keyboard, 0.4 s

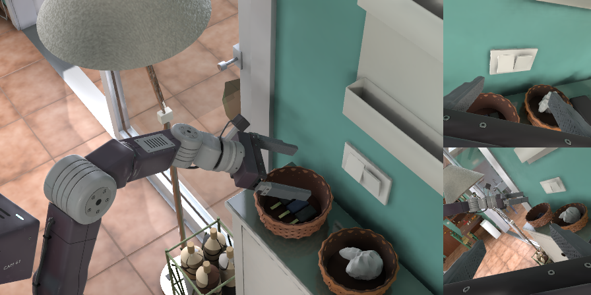R 118 1000 441, -15 25 95, 91 41 4, 110. L 111 1090 885, 86 49 13, 15 0 -99, 110. Camera 2360, -3 75 66, 100 4 0

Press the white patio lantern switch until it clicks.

R> d1 w1 L> a8 r3 s2
